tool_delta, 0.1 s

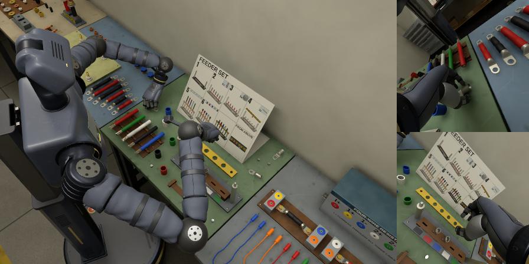R 21 1024 719, 1 100 0, 56 0 83, 14, tips 15 27 124, 15 68 126, 7 43 74, -10 40 66, -21 39 60. L -227 1212 1073, -2 100 1, 60 0 80, 16, tips 15 -25 124, 15 -68 125, 6 -43 75, -10 -40 66, -22 -39 60. Base. Camera 2027, 0 80 60, 100 0 0

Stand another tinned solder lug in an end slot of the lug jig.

R500500500500500500501t499500500i500500500m500500500r500500500l500500500 L500500500500500500499t500498500i500502500m500500500l500500500 B500500500
